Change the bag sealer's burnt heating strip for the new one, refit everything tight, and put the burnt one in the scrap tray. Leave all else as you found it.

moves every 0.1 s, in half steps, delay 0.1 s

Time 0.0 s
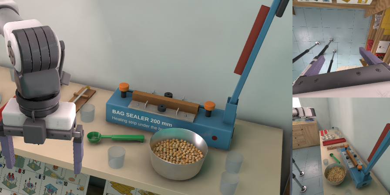C531 R462624391501600499600499495110e411579465

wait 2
R497502497497502503500
R494504489491502505500e497502503
R489506483485504504500e491506508
R484506474479506506500e491510508
R482504468472508510500e489514509
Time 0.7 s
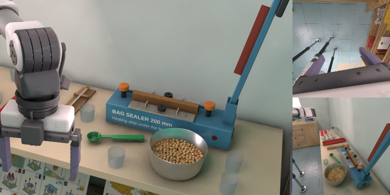C531 R459626387497599489600503491110e410581467

R480500462466508512500e485516513
R477496456460508512500e481520515
R475488451454506510500e475524517
R479476445448504509500e474526519
R483464444442502508500e471534521
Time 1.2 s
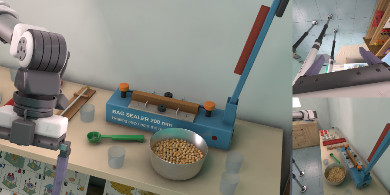C531 R453623375485587453598507482110e405586471

R490450446438498507500
R499436452434492505500e465534521
R512422461430486503500e460520520
R529408476428478500500e455526521
R545400495425470499500e451540519
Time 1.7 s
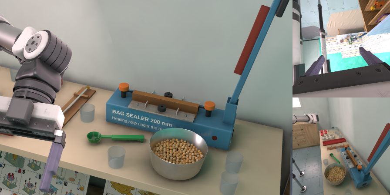C531 R455604363489541410599501489110e395596476

R562398519428462500500e451544516
R578402545432454502500e452544514
R591412573435446506500e446552513
R599428602441438510500e445550509
R601454627445434514500e441550507
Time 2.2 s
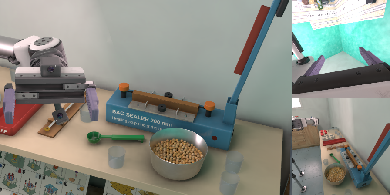C531 R476579378533481408594510532110e381607480

R599486646452432521500e441550504
R591518658461432532500e442546501
R577548661466436541500e448538499
R563572653472444548500
R549590639479452556500e461504503
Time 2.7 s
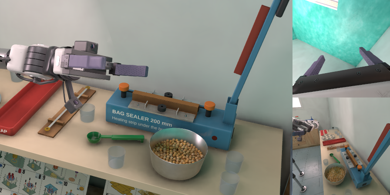C531 R499585419585476453552552567110e367617480

R533598626481460562500e471484506
R513602611483466568500e472468510
R493602596484472569500e478458511
R473600587487476570500e480450511
R454596579490478573500e485446510
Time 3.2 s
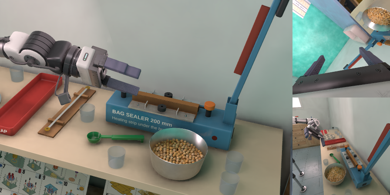C531 R502613448594529481490576564110e360609483

R439584573493480570500e486440509
R429568568498482567500e488432507
R420554563499482562500e495434504
R414536560501480558500
R412522551501482556500
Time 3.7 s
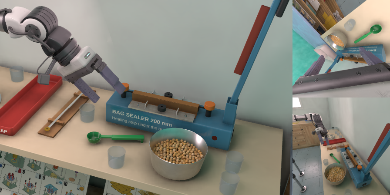C531 R485630465566575493441558556110e357596484

R413510542500484551500
R415502535500486547500
R419494530501486543500
R425488522500488538500
R434484518499490534500
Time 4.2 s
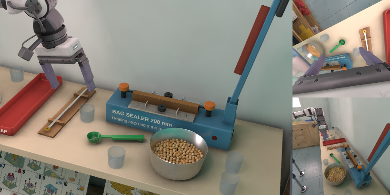C531 R461631475528596500415525546110e355581483

R442482514498492530500
R449482510499494524500
R459484507499494521500
R468486505500494516500
R480490504499496511500
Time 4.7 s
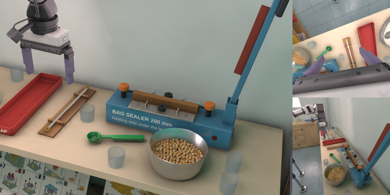C531 R447626478503600500408503540110e354572481

R487494503501498507500
hold
hold
R500500500
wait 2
B500498500
B500494500
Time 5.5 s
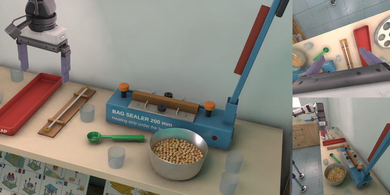C531 R445626479500600500408500539110e355571481

B500488500
B500482500
B499477500
B499473500
B499469500
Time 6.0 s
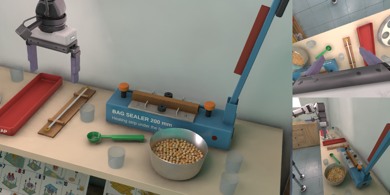C531 R454626478500600500408500539110e365571480

B500466500
B500463500
B499461501
B499459501
B499458500
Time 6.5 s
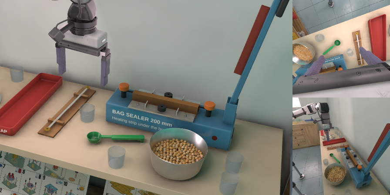C531 R473626477500600500408500539110e385571479

R500500500 B499458500
B499459500
B500460500
B500462500
B499464500
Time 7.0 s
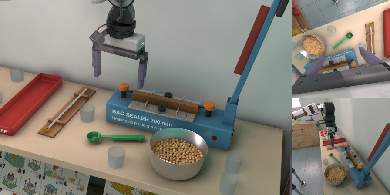C531 R496625475500600500408500539110e407571478

B499468500
B500472500
B500476500
B500480501
B499485501
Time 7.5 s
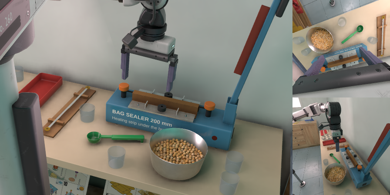C531 R512626475500600500408500539110e422571477

B499491500
hold
hold
hold
hold
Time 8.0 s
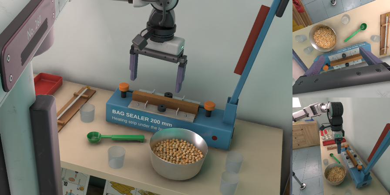C531 R515626474500600500408500539110e424571477

hold
R502502509500504500460
R505506519500512500460
R512510534500522500460
R516514549498530501500
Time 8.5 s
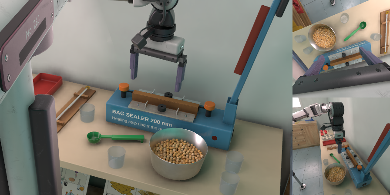C531 R516626477500600500410500545109e426573477

R517518556498534501460e521516504
R517520553500534500460
R513526541502526499462
R507532525500516500500
R503530510
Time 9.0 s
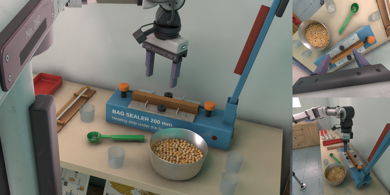C531 R520632490500600500426500567068e431579478

R503522503
R500512500502500499500
hold
hold
R500500500
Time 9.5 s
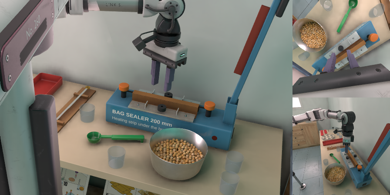C531 R520636491500600500427500568035e430581479

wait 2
R504512502
R507528505e506508501
R509546505499500498500e504518502
R508558504e505530503
R507558502e504530502
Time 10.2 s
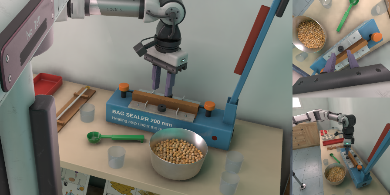C531 R522644492501600500427501568035e432585479

R504550502
R501538502
R500528500
R500516500
R500506500
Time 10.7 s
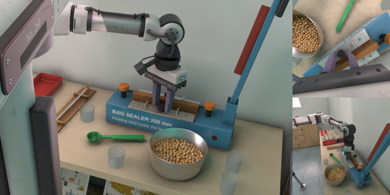C531 R523655492501600499427501568035e433590479

hold
R500500500500500500465
hold
hold
hold
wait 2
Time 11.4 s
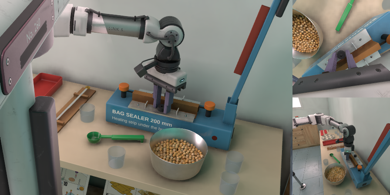C531 R523655492501600499427501568023e433590479

hold
hold
R500498500502478499500
R500498500502452499500e497494500
R500498500500424500500
R500498500500404500500e500496500
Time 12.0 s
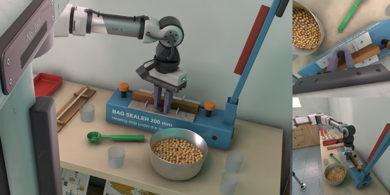C531 R523655492501600500413501548022e432590479

R500498500500394500500e500494500
R500498500500392500500
R500498500500392500500e502490499
R500498500500394500500
R500498500500394500500
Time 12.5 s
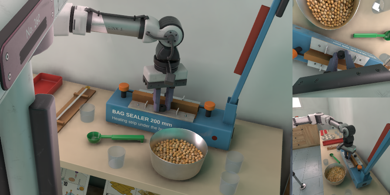C531 R523655492501600500412501453022e433588479

R500498500500392500500e500492500
R500498500500392500500
R500498500500392500500e500494500
R500498500500392500500
R500498500500394500500e502488499
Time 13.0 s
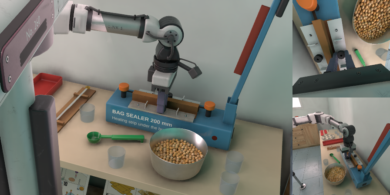C531 R523655492501600500493500400022e433587479

R500498500500394500500
R500498500500392500500e500494500
R498498501500392500500e500492500
R498498501500394500500
R498498501500392500500e502488499
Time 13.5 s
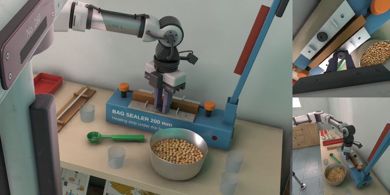C531 R523655492501600500581499441022e433585479

R498498501500392500500
R498498501500392500500e502488499
R498498501500392500500
R498498501500394500500e502490499
R498498501500394500500
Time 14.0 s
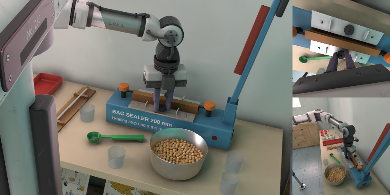C531 R523655492501600500593499538022e433583479

R498498501500392500500e502488499
R498498501500396500500
R498498501500414500500e503484497
R498498501500438500500
R498498501500468500500
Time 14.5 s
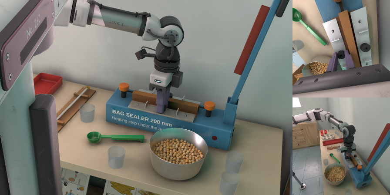C531 R523655492501600499528500596022e434580478

R498498501500490500500
hold
hold
R498498501501502502510
R498498501503508500506
R498498501502528499500
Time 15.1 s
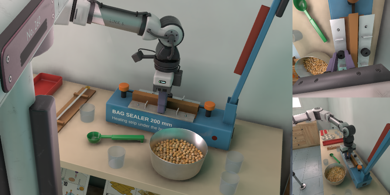C531 R523655492501600499520500598022e434580478

R498498501500550500500
R498498501500576500500e498506501
R500500500500598500500
R500502500500608500500e498510501
R500502500500608500500
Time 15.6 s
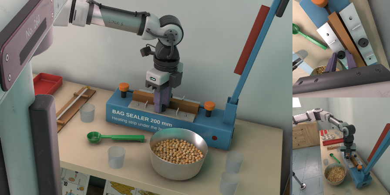C531 R523655492501600499576499565028e433582479

R500500500500608500500e498510501
R500500497500608500500
R500500500500608500500e498508501
R500500500500610500500
R500500500500610500500e500504500
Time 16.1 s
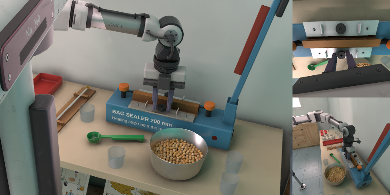C531 R523655492501600499595498469028e433585479

R500502500500608500500
R500500500500608500500e500504500
R500500500500608500500
R500500500500608500500e500502500
R500500500500608500500
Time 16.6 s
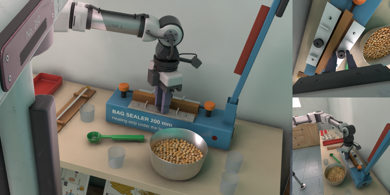C531 R523655492501600499523499403028e433587479

R502498499502608499500
R502500499500608500500e500504500
R500500500500610500500
R500500500500610500500e500502500
R498500501500608500500
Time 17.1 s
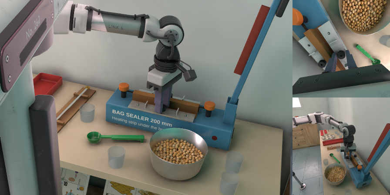C531 R523655492501600499429501430028e432588479

R500500500500608500500e500502500
R500502500500608500500
R502500499500608500500e500504500
R500500500500608500500
R500498500500604500500e497500500
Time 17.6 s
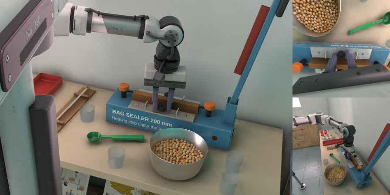C531 R523655492501600499401501514028e433589479

R500500500500586500500
R500500500500564500483
R500500500500538500500
R500500500500516500500
R500500500500486500500e500496500
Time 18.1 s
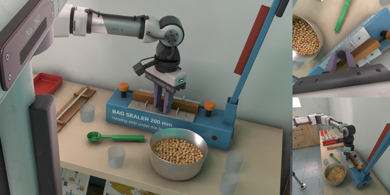C531 R523655492501600500435501576028e433590479

R500500500500456500500
R500500500500424500500e500496500
R500500500500402500500e499492498
R500500500500392500500
R500500500500390500500e500496500
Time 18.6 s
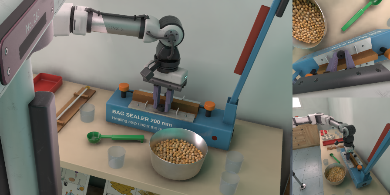C531 R523655492501600500403501524023e433589479

R500500500500392500500
R500500500500392500500e500496500
R500500500500390500500
R500500500500390500500e500494500
R500500500500392500500
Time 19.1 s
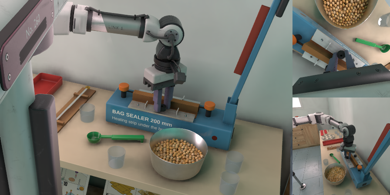C531 R523655492501600499430500429023e433588479

R500500500500392500500e502488499
R500500500500390500500
R500500500500390500500
R500500500500392500500e500492500
R500500500500392500500
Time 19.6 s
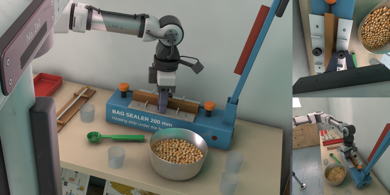C531 R523655492502600499524499403023e433586479

R500500500500390500500e502488499
R500500500500390500500
R500500500500392500500
R500500500500392500500e502488499
R500500500500390500500
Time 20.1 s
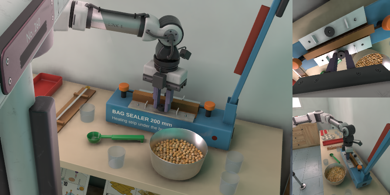C531 R523655492502600500596498470023e433584479

R500500500500390500500
R500500500500392500500e502488499
R500500500500392500500
R500500500500390500500e504490499
R500500500500394500500
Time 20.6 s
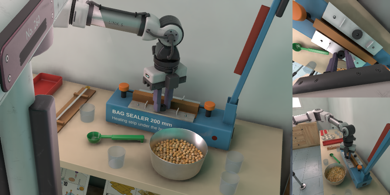C531 R523655492501600500574499567023e433582479

R500500500500414500500e502490499
R500500500500438500510
R500500500500460500505
R500500500500478500500
hold
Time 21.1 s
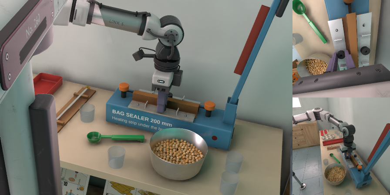C531 R523655492501600500521500598027e434580478

hold
hold
hold
R500500500500522500500e500500500
R500500500500550500500
R500500500500578500500e500502500
